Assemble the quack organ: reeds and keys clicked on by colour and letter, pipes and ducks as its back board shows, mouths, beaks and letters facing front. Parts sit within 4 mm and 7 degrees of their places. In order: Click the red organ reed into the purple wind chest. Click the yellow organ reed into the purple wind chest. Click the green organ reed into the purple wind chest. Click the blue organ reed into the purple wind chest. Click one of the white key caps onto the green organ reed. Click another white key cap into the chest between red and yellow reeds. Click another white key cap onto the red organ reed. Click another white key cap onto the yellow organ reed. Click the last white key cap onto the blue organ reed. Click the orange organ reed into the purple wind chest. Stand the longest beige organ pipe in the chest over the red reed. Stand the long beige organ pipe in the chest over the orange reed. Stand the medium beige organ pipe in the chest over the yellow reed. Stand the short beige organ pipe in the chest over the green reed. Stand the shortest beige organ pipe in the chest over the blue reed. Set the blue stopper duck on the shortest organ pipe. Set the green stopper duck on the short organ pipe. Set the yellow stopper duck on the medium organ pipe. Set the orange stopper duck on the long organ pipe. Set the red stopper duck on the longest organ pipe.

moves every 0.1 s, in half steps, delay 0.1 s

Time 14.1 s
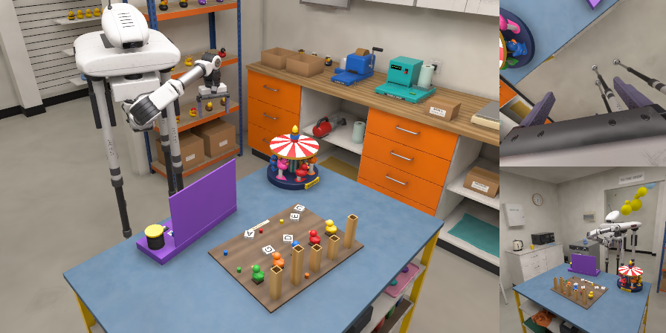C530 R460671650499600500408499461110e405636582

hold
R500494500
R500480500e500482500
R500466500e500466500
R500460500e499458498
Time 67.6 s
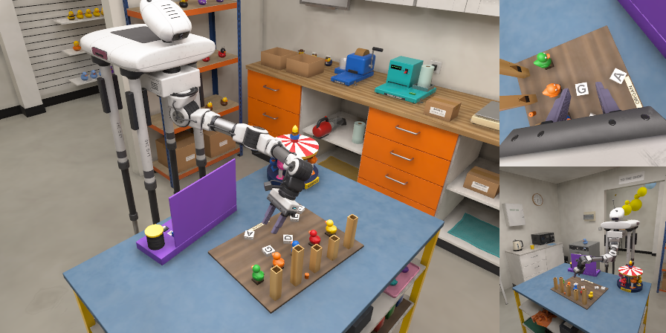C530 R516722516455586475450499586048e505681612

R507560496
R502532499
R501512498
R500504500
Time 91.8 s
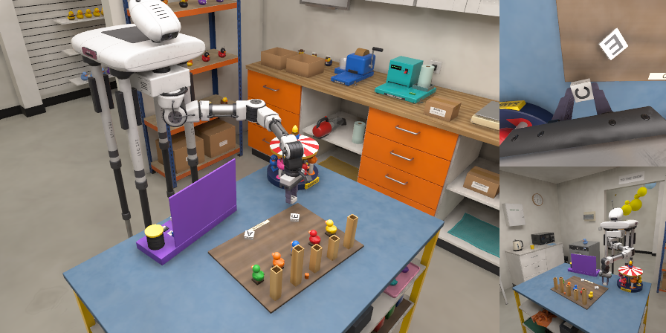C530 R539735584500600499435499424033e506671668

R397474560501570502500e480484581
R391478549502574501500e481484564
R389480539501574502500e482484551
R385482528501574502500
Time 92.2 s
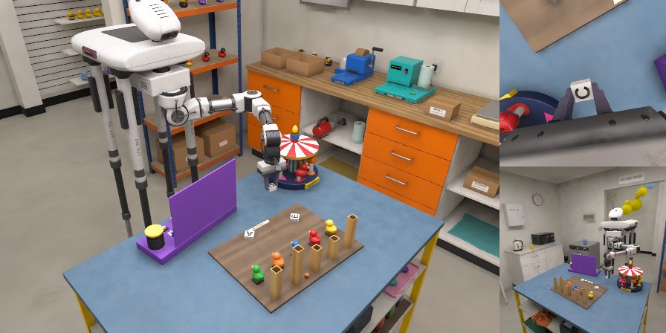C530 R518730597500600499408499461033e502668686

R384486516501576502500
R382488502501576502500
R380492490501574502500e508498483
R381496477501572502500e515494460
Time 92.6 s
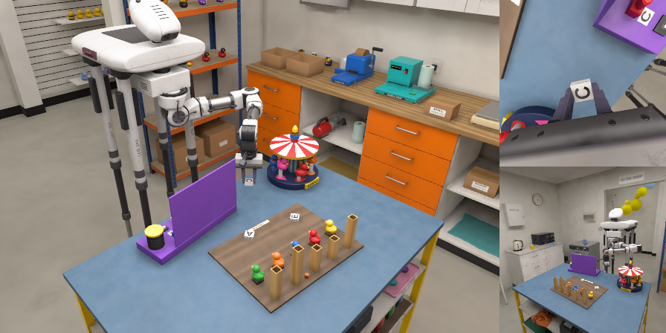C530 R495727601499600499401500513033e500667691

R383500466500566500500e521496437
R386508452500552500500e525506409
R394514444501536502500e523508395
R416522450501520502500e518510405
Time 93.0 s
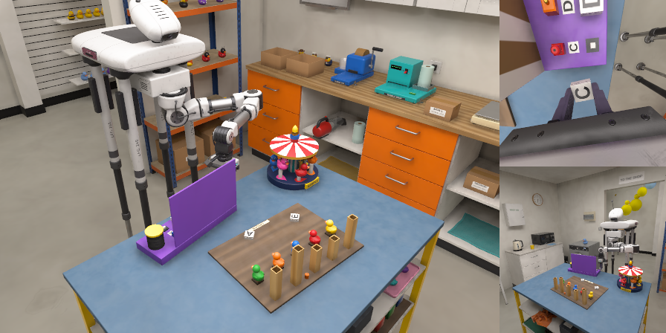C530 R471727594500600500417500556033e504666678

R445526462
R470518477498502501500
R487514491
R499504498
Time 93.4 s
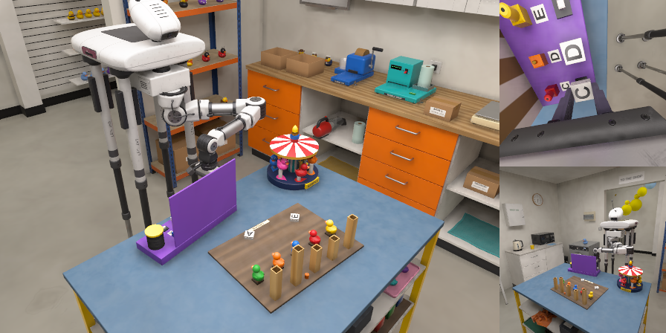C530 R457731586499600500422499563033e506669662

hold
hold
hold
R500510500
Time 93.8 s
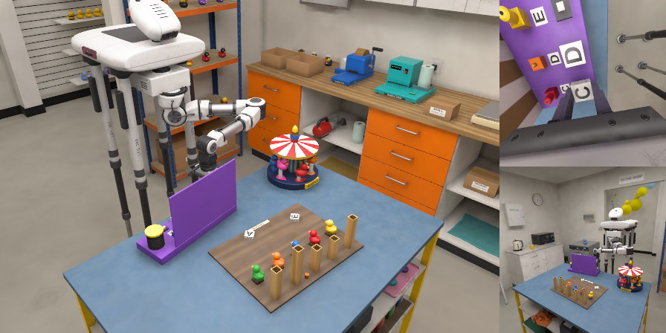C530 R457732586499600500423499563033e506669662

R500520500
R500522500
R502520499
R502530499
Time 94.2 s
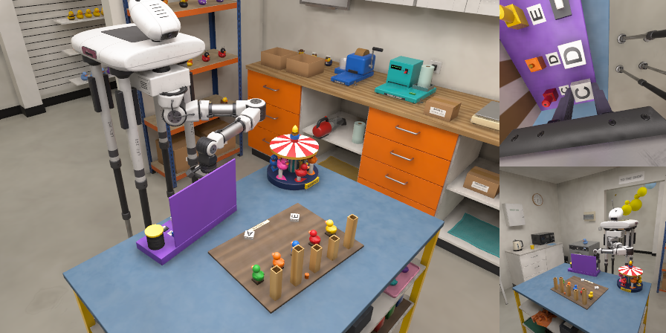C530 R457734586499600499422500563033e506670662

R500532500
R500530500
R500526500
R500514500
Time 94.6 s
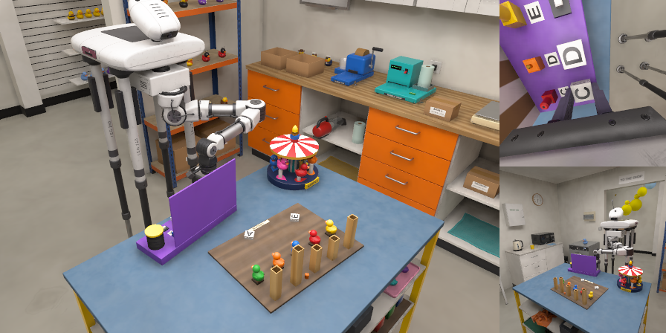C530 R457735586499600499422500563034e506671662

R500500500
R500498500
hold
hold
R500496500501500502510
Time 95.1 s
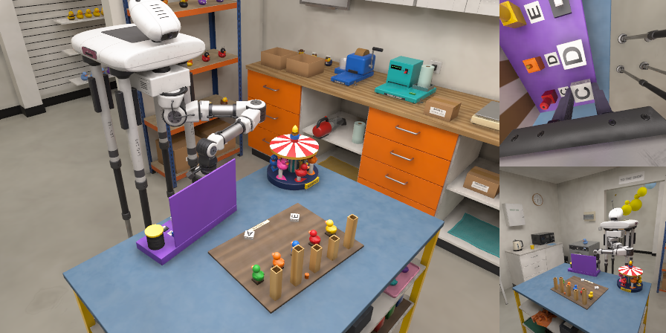C530 R457735586499600499422500563033e506672663

hold
hold
hold
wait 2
R500496500
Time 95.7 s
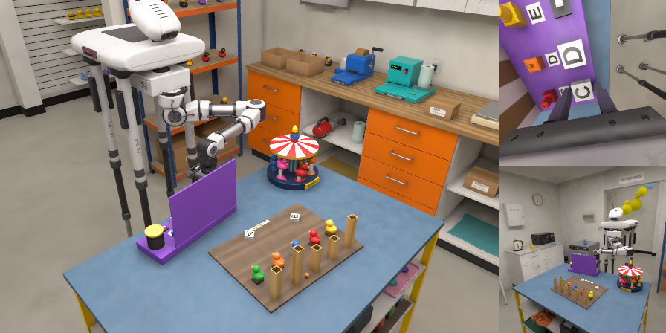C530 R457735586499600499422500563043e506671663

R501488502
R514474513
R538462530500504500500e492470550
R568458547500512500500
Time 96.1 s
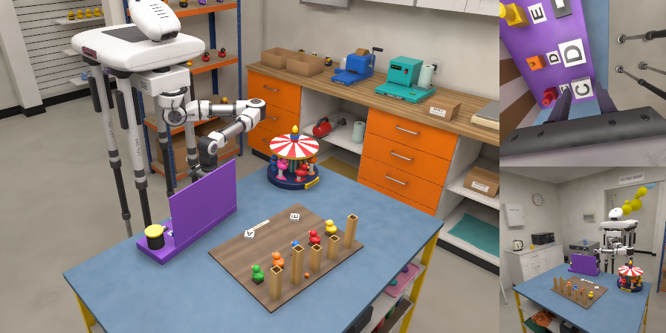C530 R458732587499600499422499563043e506670664

R592462558500522500500
R611472557500532500500
R621484550502540499500e474498583
R627492535502546499505e480496558
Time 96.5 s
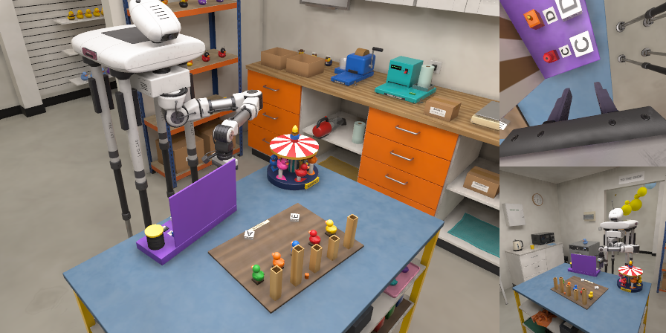C530 R476724598499600499432500574043e502667684

R630498518500550500500
R632502496500550500500
R630506474499550498500
R621512452499550498500e522506439
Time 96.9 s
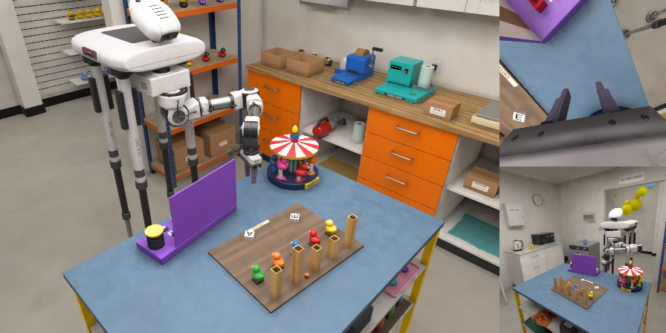C530 R503723602498600499460500592048e500668692

R611518432499552498500e526502417
R602520416499550498500e526504398
R590524403499546498500e524514384
R578526391499540496500e517512374
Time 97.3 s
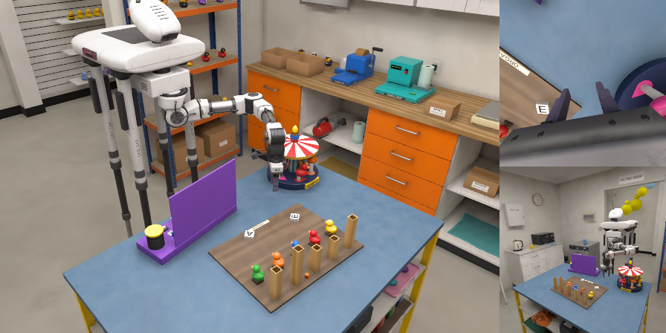C530 R527727589498600500495500600048e504669676

R568532384499530496500e507514367
R552536393499518498500e497518376
R535536413499508498500e491518398
R518530442
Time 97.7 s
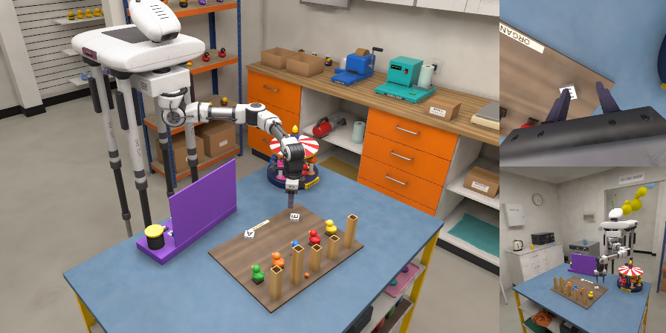C530 R541733568498600500516500599048e506672650

R508522471
R502512487
hold
hold
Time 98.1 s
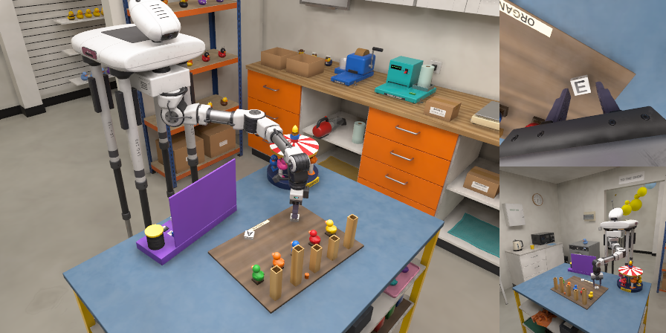C530 R544738561499600500517500598048e505675641

hold
hold
R499512498
R499524498499502498500
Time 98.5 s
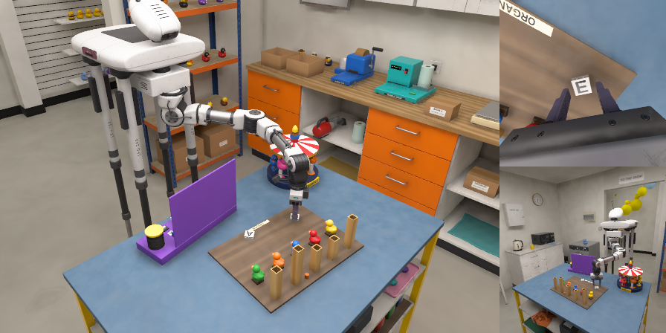C530 R544738560499600500517501598048e504675641

R499528498
R499520498500500500474
R500512500
R500506500
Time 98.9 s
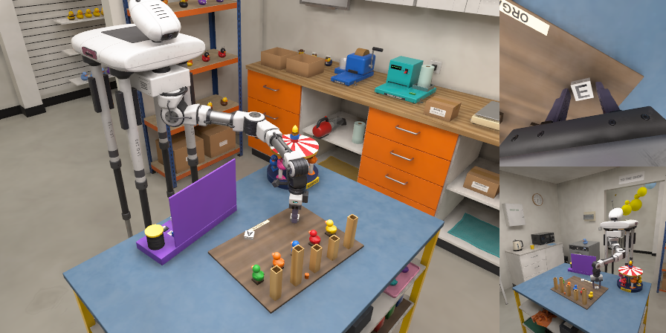C530 R544743560499600499518501598048e504677641

hold
hold
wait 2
R497494503
R491484513
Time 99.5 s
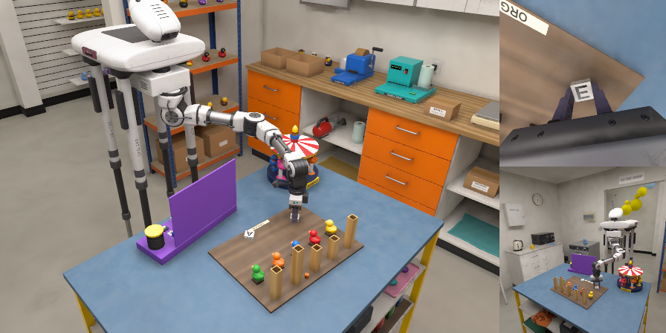C530 R544743560499600499518501598033e504677641

R473470537500496500500
R452462564500488500500e510478591
R433460582501472502500e507474608
R422462588501456502500e501478608
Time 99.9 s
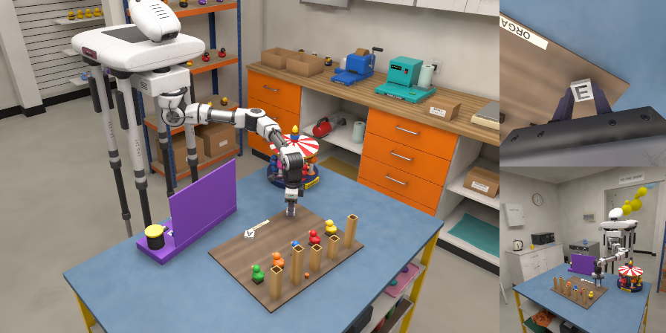C530 R538738567500600499514501599033e506675651

R416468583501438502500e493484604
R414470575501426502500e489486591
R411472566501420504500e489490576
R409476558501416504500e484490567
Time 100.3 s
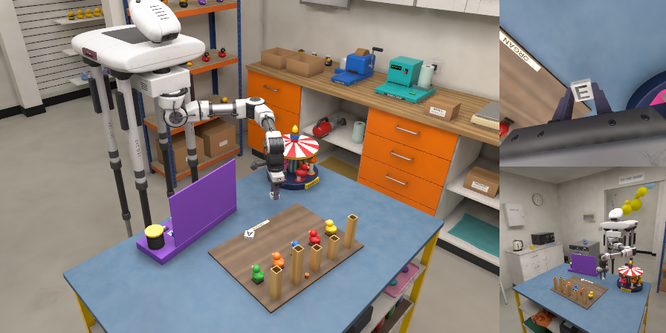C530 R522730584500600499475501597033e505671673

R403478547501414502500e486488552
R399478538501414502500e487484541
R395480525501416502500
R394482515501416502500
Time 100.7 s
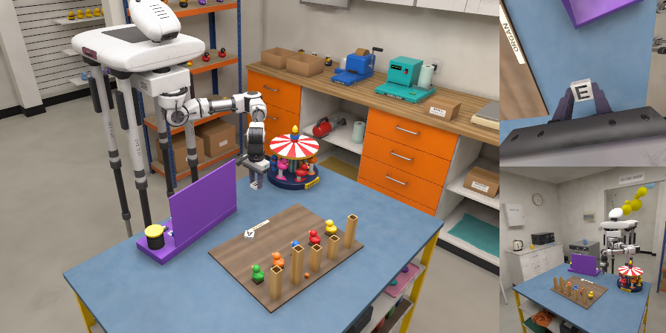C530 R503725594500600499425500566033e502668685

R393482498501414502500
R392486488501414502500e509478466
R394490473501416502500
R399494461500416500500
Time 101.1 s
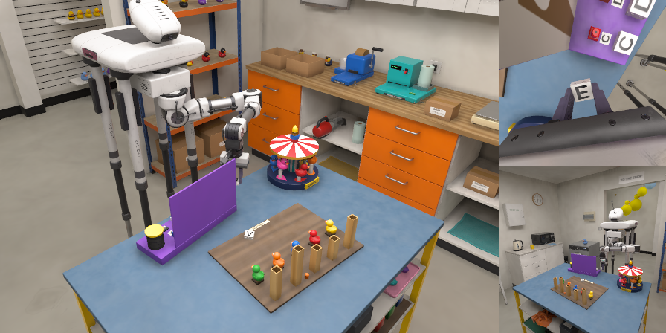C530 R481722595499600499401499511033e503665683

R402498450500416500500
R406500442501418502500e512480392
R409506431501424502500e506482379
R412512420498432501500e496488368
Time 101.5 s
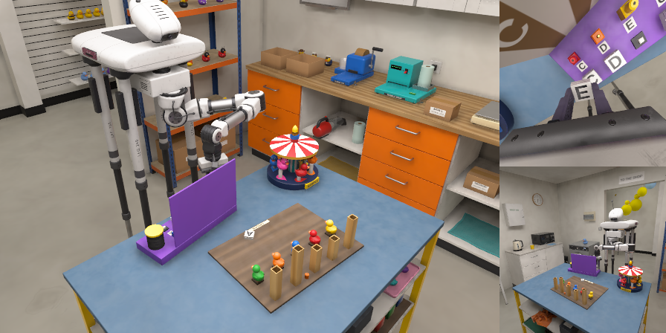C530 R460721586499600500411499454033e505661664

R415522410498448501500e486500362
R423530410498466501500e475508366
R444538429500482500500e479520400
R465540452e483520434
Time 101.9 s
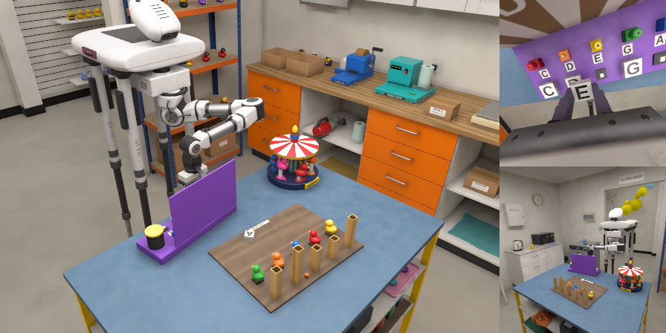C530 R443725569499600500434499425033e503660636

R484530475
R495516491498500501500
R500506500
hold
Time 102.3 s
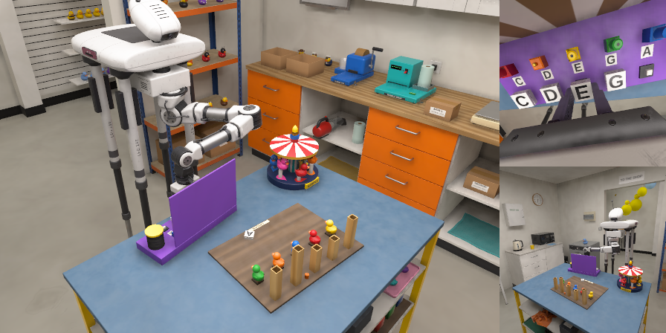C530 R438731562499600500437499422033e500663627

R502500499
hold
R500502500
R500510500
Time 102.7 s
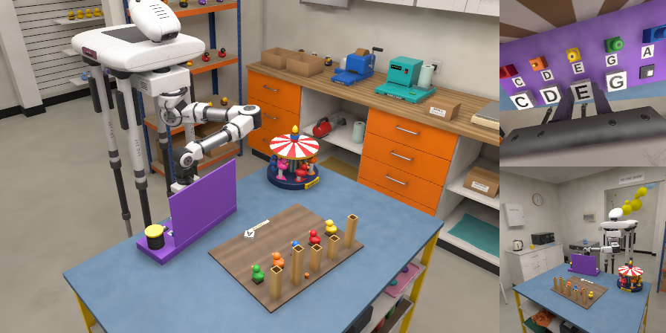C530 R438732562499600500437499422033e500663627

R500518500
R500520500
R500520500
R500526500
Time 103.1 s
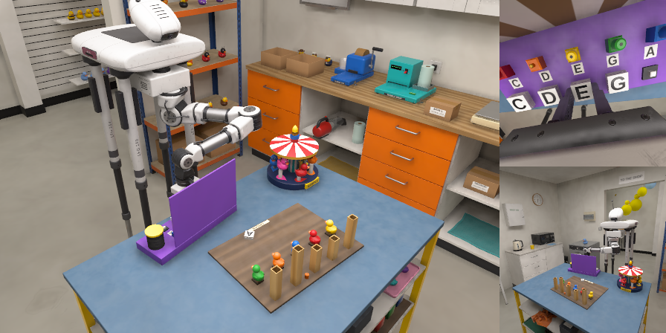C530 R438734562499600500437499422033e500665627

R502528499
R502530499
R502528499
R502514499
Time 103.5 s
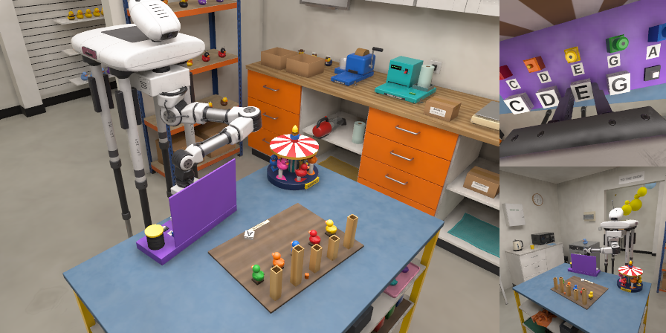C530 R438735562499600499437499422033e500666627

R502502499
R502498499
hold
hold
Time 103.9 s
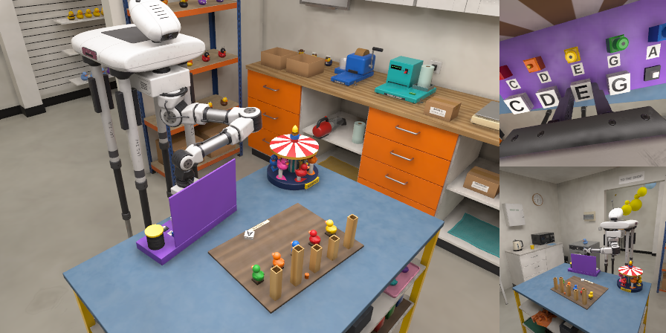C530 R438735562499600499437499422033e501666627

R501498498500500500510
hold
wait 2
R500498500
hold
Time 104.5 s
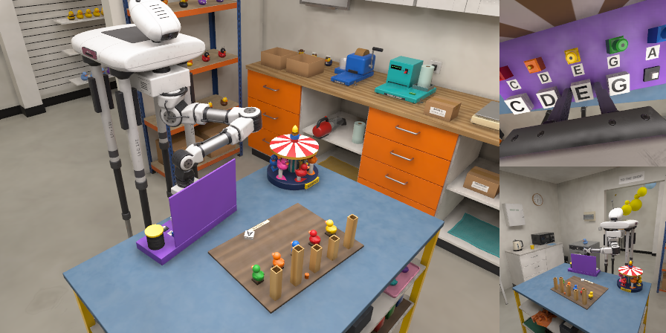C530 R438735562499600499437499422043e501666627

hold
R500490500e501490502
R500474500e498480501
R500440500500502500500e496466501
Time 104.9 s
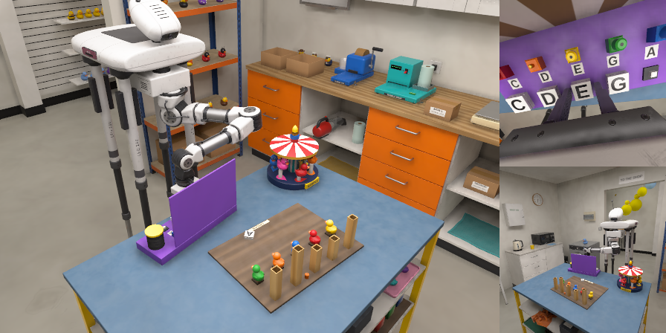C530 R438733562499600499437499422043e500665627

R501408498500504500500e495452504
R505382494499510498500e493442506
R510372493499518498500e492442509
R519368486497526497500e490442509
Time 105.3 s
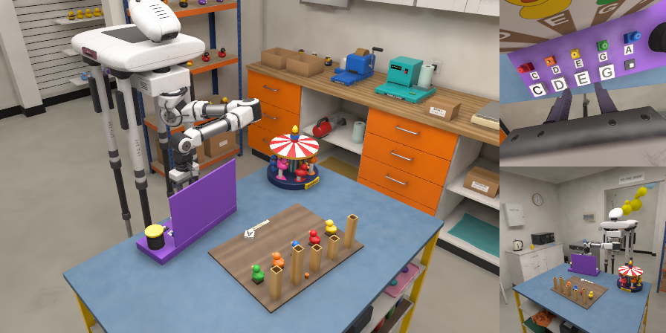C530 R439713561500600499433499426043e500656628

R531368478497532497505e490448509
R549376469495538497500e492460509
R566390462495540497500
R586414454494540495500
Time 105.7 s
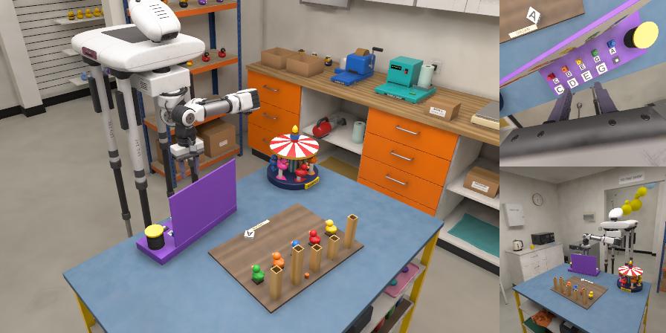C530 R446687556501600495417498444043e498645630

R604442449494540495500
R617482445494538495500e505516503
R622520447493538498500e510530505
R616556455493540498500
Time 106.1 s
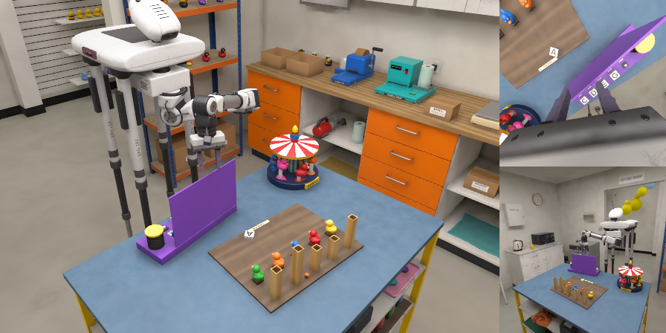C530 R467678546501600491405498469048e498645630

R606580463493540496500
R591602469493540496500
R578614475493538498500e514570513
R565626481494534500500e511570516
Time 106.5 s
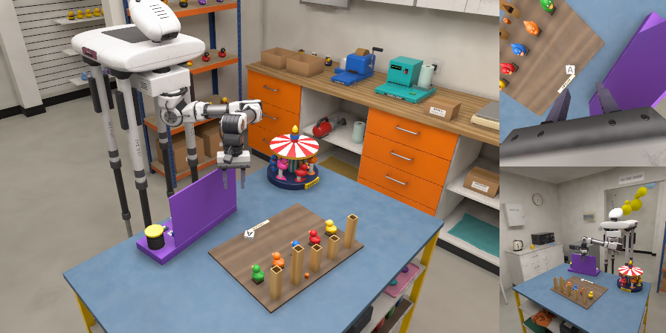C530 R487694538499599486400498497048e501657632

R552630487496528499500e508572512
R537636491496522499500e505574509
R527632494498514499500
R516614499498506499500
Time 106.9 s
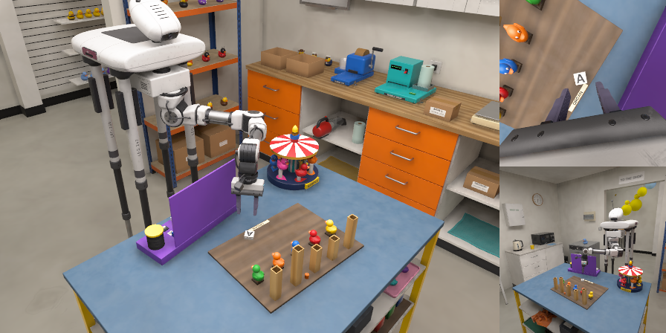C530 R497721535496598483401498516048e503672634

R508584500
R502548499
R500524500
hold
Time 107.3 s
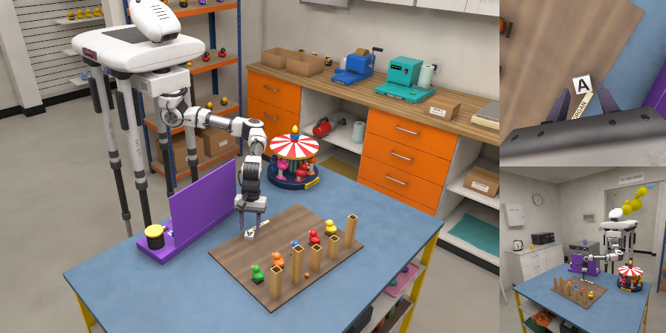C530 R499736535496598482401499517048e503682635

hold
hold
hold
R499514498
R499526496e498504492
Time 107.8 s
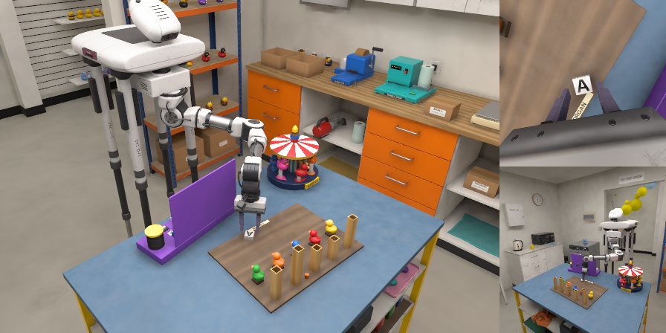C530 R499737535496598482401499517048e503683636

R498528494
R499520496500500500474
R499512498
R500506500
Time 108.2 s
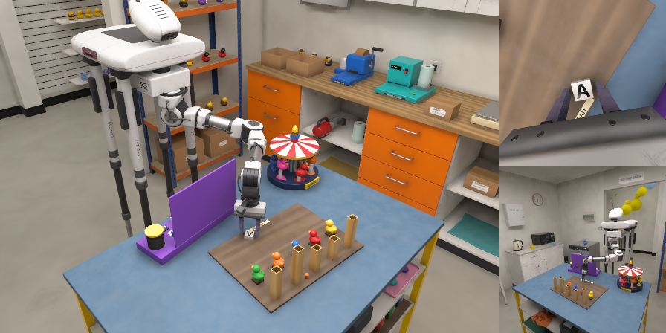C530 R498742534496598482401499517048e502684635

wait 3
R500502500
hold
hold
R500492500
R500474500
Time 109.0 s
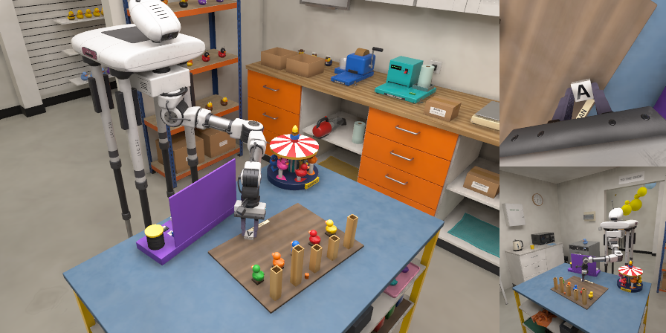C530 R498742534496598482401499517033e502685635

R500434500
R498396501500496500500e505446496
R490372501502490499500e503430491
R479368500502484499500e501430489
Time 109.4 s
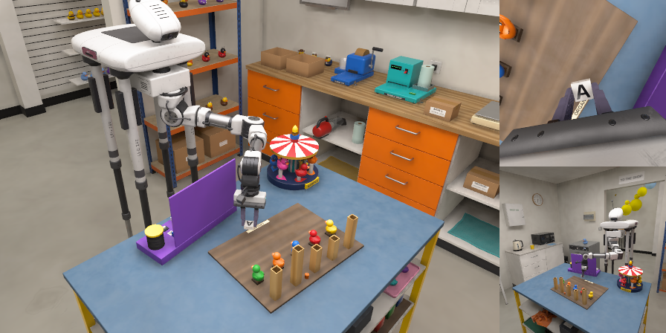C530 R498727535496598482401499515033e503679635

R465370500500478500500e497430490
R450374500500472500500e494432485
R434382501501468502500e489432483
R421392500501466502500
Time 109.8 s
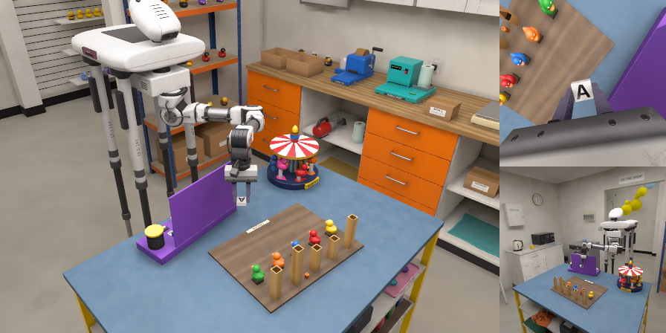C530 R490700535500598482400499498033e502664632

R411406501500464500500
R399414503500464500500
R387432504500464500500e473442464
R378450503501464502500e469446459
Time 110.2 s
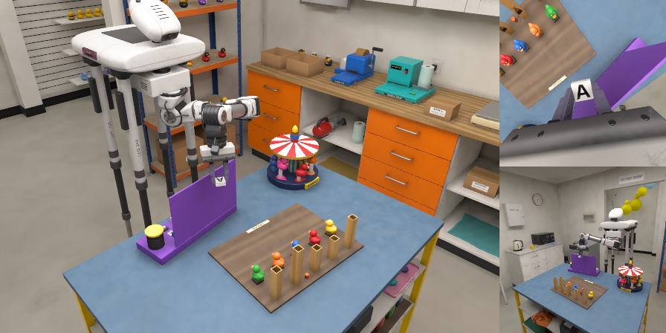C530 R471681536504598483404499473033e498652627

R371476502501464502500e466456454
R370502503501464502500e464470448
R376534505500464500500e466484448
R387560504500464500500e467498445
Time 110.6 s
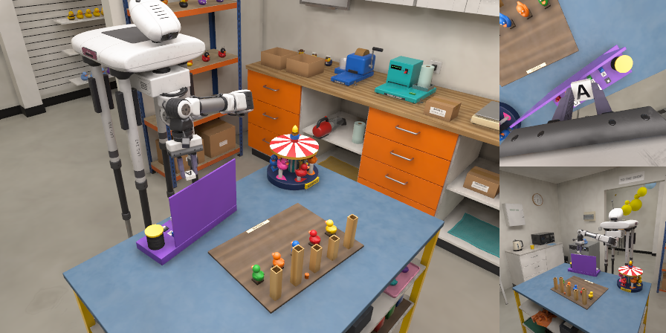C530 R444677537508599485414499449033e491642617

R403586504500466500500e472514448
R420604503499468502500e477528450
R440618503499472502500e483540457
R455626503500476500500e489548464
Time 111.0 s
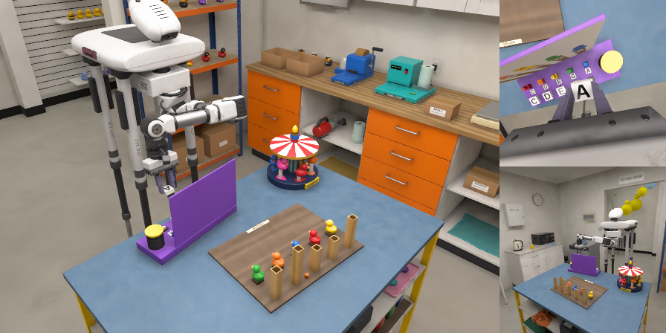C530 R425696537511599487428499430033e485644606

R470630503500484500500e490556467
R479628500500490500500e495558474
R490608501e497554482
R496582501e499540490
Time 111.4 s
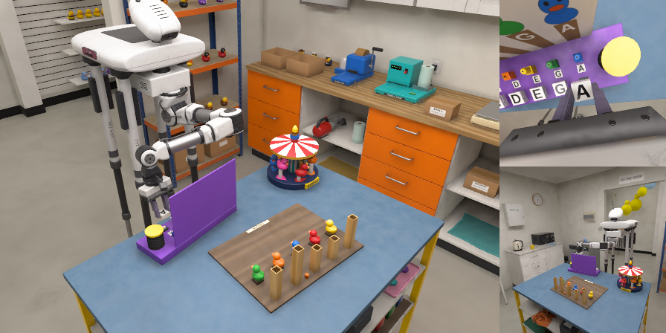C530 R419722538513599489436500423033e483655599

R498546501
R500522500
hold
hold
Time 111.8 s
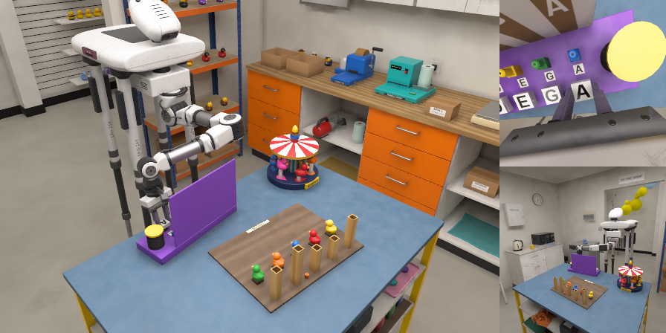C530 R419731538513599489436500423033e482661598

hold
hold
R500510500500498500500
R500518500
R500522500
